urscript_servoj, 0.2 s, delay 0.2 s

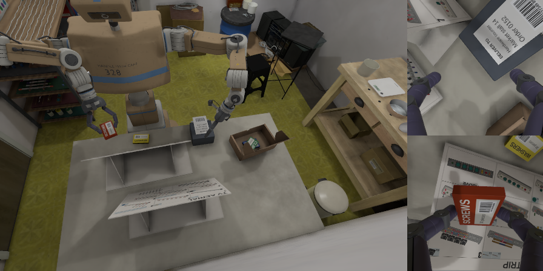R joints 131 18 -106 140 -67 -9 105, 363 -126 201, 51 16 -84, -29 96 1, 50, tips 0 -31 146, 0 35 146. L joints 110 56 -108 84 -73 30 78, 431 348 143, 6 -41 -91, -71 62 -33, 94, tips 0 55 146, 0 -55 147. Torso joints 510. Base. Camera 937 138 973, -49 17 -85, 24 97 6
servoj([2.2938, 0.3081, -1.8584, 2.4364, -1.1623, -0.1597, 1.8329]) # right
rq_move(155) # right
set_thumb([0.000, -0.031, 0.146]) # right
set_index([0.000, 0.035, 0.146]) # right
servoj([1.9160, 0.9857, -1.8873, 1.4716, -1.2668, 0.5231, 1.3682]) # left
rq_move(66) # left
set_thumb([0.000, 0.055, 0.146]) # left
set_index([0.000, -0.055, 0.147]) # left
set_torso([0.510])
set_base([0.000, 0.000, 0.0000])

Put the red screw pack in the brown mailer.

servoj([2.2958, 0.3078, -1.8579, 2.4348, -1.1637, -0.1530, 1.8308]) # right
rq_move(184) # right
set_thumb([0.000, -0.023, 0.144]) # right
set_index([0.000, 0.022, 0.144]) # right
servoj([1.9161, 0.9867, -1.8863, 1.4740, -1.2667, 0.5228, 1.3704]) # left
rq_move(65) # left
set_base([0.001, 0.093, 0.0410])
